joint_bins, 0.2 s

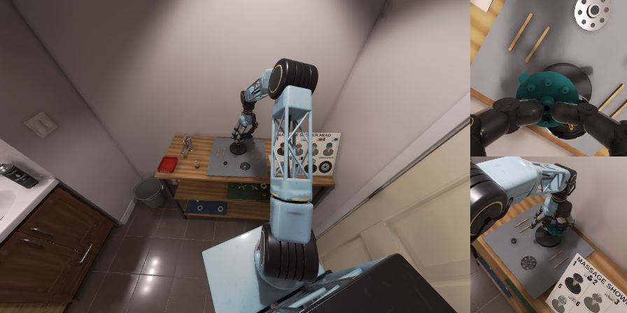R joints 28 47 18 81 -17 55 -104, 800 -233 188, -2 0 -100, -14 99 0, 8, tips 0 -18 158, 30 100 175, 0 13 160, -30 100 175. Torso joints 577. Camera 14 174 908, 63 -25 -73, -37 -93 0

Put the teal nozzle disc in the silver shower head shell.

118 131 121 119 133 132 156 0 128 128 128 128 128 128 128 128 128 128 128 128 128
